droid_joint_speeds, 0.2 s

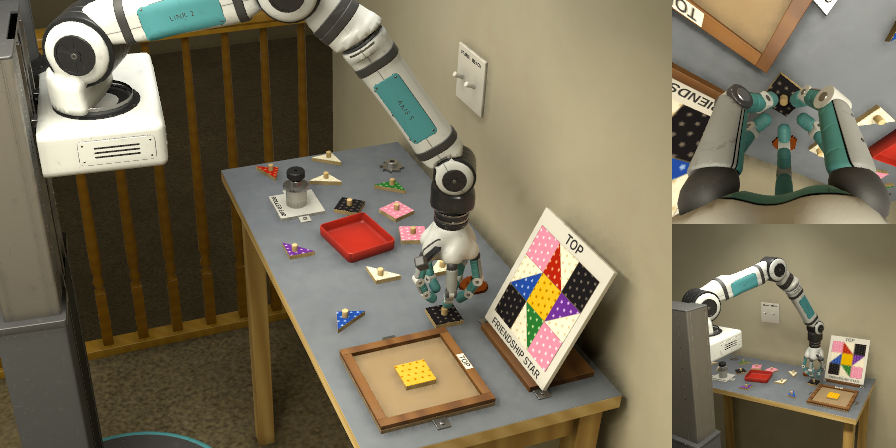R joints 21 66 79 0 36 -98, 628 -214 58, 0 0 -100, 22 98 0, 35, tips 0 -25 147, 24 -8 147, 15 21 147, -15 21 146, -24 -8 147. Torso joints 890. Base. Camera 112 -1512 1060, 20 83 -53, 97 -24 0

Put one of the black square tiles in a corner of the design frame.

[0.00, 0.03, -0.04, 0.00, 0.01, 0.00, 0.78, 0.000, 0.000, 0.000, 0.000, 0.000, 0.000, 0.000, 0.000, 0.000, 0.000, 0.000, 0.000, 0.000, 0.000, 0.000, 0.000, 0.000, 0.000, 0.00]
